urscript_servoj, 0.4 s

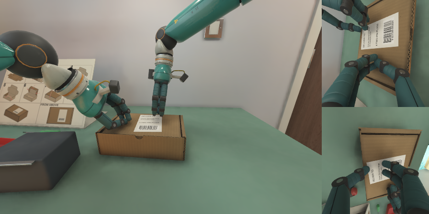R joints 115 58 -113 75 -49 67 55, 551 -217 94, -16 21 -96, -85 47 24, 27, tips 0 -22 144, 12 23 146, -12 23 146. L joints 80 34 -60 92 65 -50 33, 550 -101 85, 28 -64 -71, -70 37 -61, 0, tips 0 6 144, 12 -3 146, -12 -2 147. Torso joints 437. Base. Head -27 18. Camera 187 -42 238, 85 -43 -31, -45 -89 0
servoj([2.0075, 1.0163, -1.9705, 1.3100, -0.8548, 1.1745, 0.9607]) # right
rq_move(200) # right
set_thumb([0.000, -0.022, 0.144]) # right
set_index([0.012, 0.023, 0.146]) # right
set_middle([-0.012, 0.023, 0.146]) # right
servoj([1.3911, 0.5960, -1.0404, 1.6049, 1.1347, -0.8807, 0.5831]) # left
rq_move(255) # left
set_thumb([0.000, 0.006, 0.144]) # left
set_index([0.012, -0.003, 0.146]) # left
set_middle([-0.012, -0.002, 0.147]) # left
set_torso([0.437])
set_base([0.000, 0.000, 0.0000])
set_head([-0.4675, 0.3168])

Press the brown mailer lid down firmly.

servoj([2.0196, 1.0360, -1.9779, 1.3374, -0.8526, 1.1575, 1.0191]) # right
rq_move(195) # right
set_thumb([0.000, -0.024, 0.145]) # right
servoj([1.3891, 0.5903, -1.0445, 1.5929, 1.1380, -0.8793, 0.5771]) # left
set_thumb([0.000, 0.005, 0.144]) # left
set_index([0.012, 0.000, 0.145]) # left
set_middle([-0.012, 0.001, 0.146]) # left
set_base([0.000, 0.000, -0.0001])
